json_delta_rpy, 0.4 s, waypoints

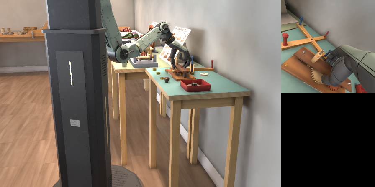R 523 -377 868, -2 0 -100, 40 -92 -1, 51, tips 19 22 149, 31 91 150, 8 92 150, -13 51 69. Base. Camera -1243 -601 1216, 92 25 -29, 26 -97 -1

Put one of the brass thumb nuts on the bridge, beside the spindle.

{"arm": {"position": {"x": -0.3, "y": -0.2, "z": 31.5}, "rotation": {"roll": -0.1, "pitch": -0.9, "yaw": 0.0}, "grip": 0.49, "thumb": {"thumb_x": 1.0, "thumb_y": -4.0, "thumb_z": 0.0}, "index": {"index_x": 0.0, "index_y": 2.0, "index_z": 0.0}, "middle": {"middle_x": 0.0, "middle_y": 2.0, "middle_z": 0.0}, "ring": {"ring_x": 0.0, "ring_y": -2.5, "ring_z": 10.6}}, "base": {"forward": -0.1, "left": 0.0, "turn_left": 0.0}}
